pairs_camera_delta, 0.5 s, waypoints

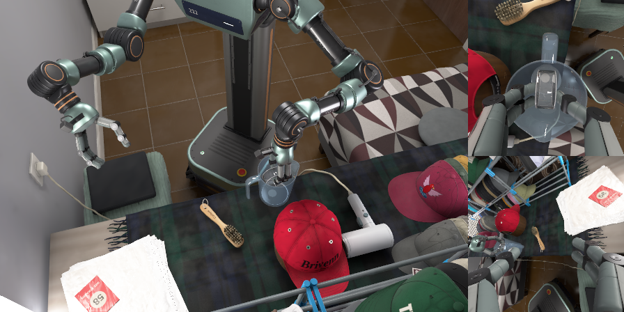R -325 -10 992, 58 76 28, -81 52 27, 82, tips 0 -50 145, 12 49 147, -12 49 147. L 127 48 1140, -7 60 80, -33 -77 55, 25, tips 0 20 144, 12 -21 146, -12 -22 146. Camera 1828, -2 -57 -82

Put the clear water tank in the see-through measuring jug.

R: position x=+1 y=+1 z=+0 rotation rx=-0.3 ry=-0.1 rz=+0.1 grip=+1 thumb thumb_x=+0 thumb_y=-1 thumb_z=+0 index index_x=+0 index_y=+0 index_z=+0 middle middle_x=+0 middle_y=+0 middle_z=+0 | L: position x=+0 y=+6 z=+8 rotation rx=-0.2 ry=+0.4 rz=-0.3 grip=-15 thumb thumb_x=+0 thumb_y=-28 thumb_z=-13 index index_x=+0 index_y=+25 index_z=-10 middle middle_x=+0 middle_y=+25 middle_z=-10
